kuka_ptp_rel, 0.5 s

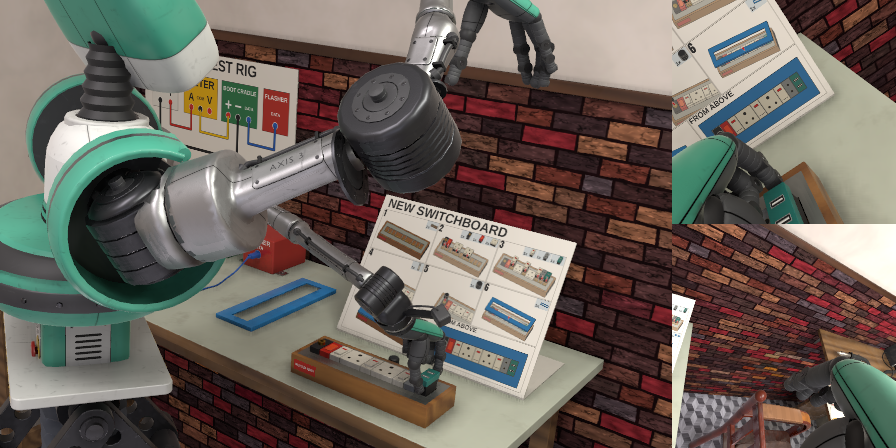R joints 122 37 -70 86 -97 105 -133, 475 -148 607, 0 0 -100, 100 0 0, 96, tips 15 -12 123, 21 106 124, 4 106 125, -13 107 122, -28 104 102. L joints 66 21 -92 85 25 -79 107, 539 39 59, 10 -7 -99, -87 -49 -5, 20, tips 15 -23 124, 15 -71 125, 6 -45 63, -10 -42 56, -22 -42 51. Torso joints 353. Base. Camera -129 -1068 744, 38 87 -31, 92 -38 6

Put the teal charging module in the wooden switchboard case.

L: PTP_REL {A1 -0.36, A2 -0.42, A3 -0.18, A4 -0.84, A5 -0.51, A6 0.36, A7 0.22}
L: GRIP(4.8)
